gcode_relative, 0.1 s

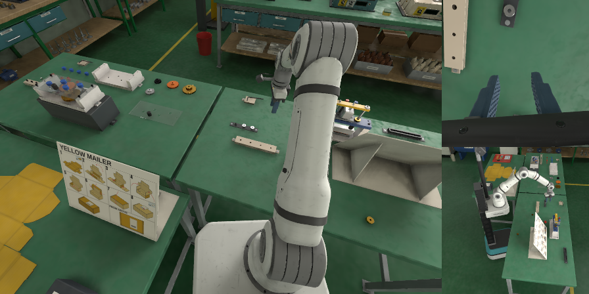R 671 -120 155, 0 -1 -100, 100 -8 0, 38. Base. Head -2 53. Camera -2 147 764, 60 -2 -80, -4 -100 0

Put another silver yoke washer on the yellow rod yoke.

G91 G1 X3.4 Y21.9 Z-11.1
